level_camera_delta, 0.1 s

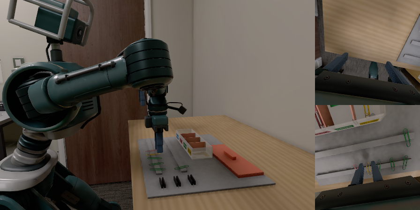R -1 268 705, 1 100 0, 18 0 -98, 22. L -84 159 1082, 0 100 0, 16 0 -99, 110. Base. Camera 305, 0 16 99, 100 2 0

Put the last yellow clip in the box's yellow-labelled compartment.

R499508501 L500500500 B500500500
